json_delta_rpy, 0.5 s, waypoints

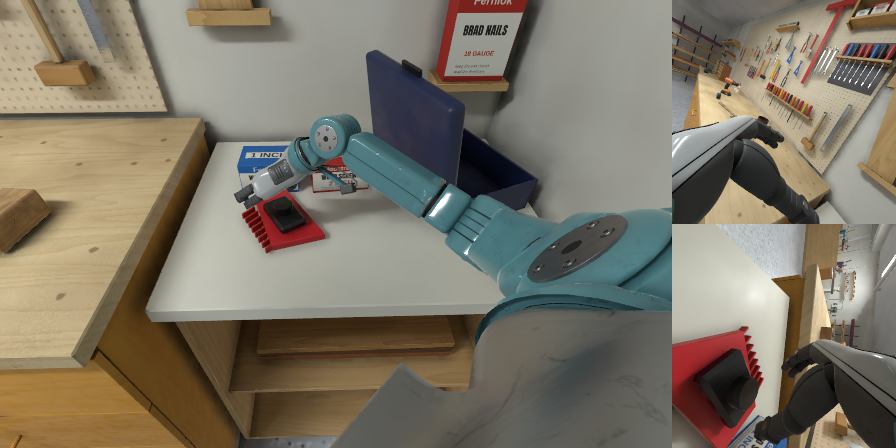R 570 -373 1091, 63 -24 -73, 26 96 -9, 78, tips 15 0 125, 21 93 125, 4 93 125. L 454 -10 1435, 51 -79 -33, -85 -52 -8, 96, tips 15 12 123, 21 -106 124, 4 -106 125. Camera 82 -60 1536, 50 -53 -69, -73 -69 0

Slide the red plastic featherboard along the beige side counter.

{"right": {"position": {"x": -13.3, "y": -13.9, "z": -36.9}, "rotation": {"roll": 0.1, "pitch": -0.1, "yaw": 0.5}, "grip": 0.69, "thumb": {"thumb_x": 0.1, "thumb_y": 6.5, "thumb_z": 0.0}, "index": {"index_x": 0.0, "index_y": -7.9, "index_z": 0.0}, "middle": {"middle_x": 0.0, "middle_y": -5.0, "middle_z": 0.0}}, "left": {"position": {"x": -0.1, "y": -0.1, "z": 0.0}}}
